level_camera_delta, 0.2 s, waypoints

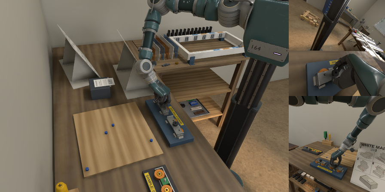R 119 692 866, 1 100 0, 91 -1 -40, 19, tips 14 31 124, 24 65 125, 6 64 125, -10 43 56, -22 42 51. Base. Camera 754, 3 60 80, 100 -4 0

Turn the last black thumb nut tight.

R501499502500502500502t501498500i500502500m500501500r500499500l501499500
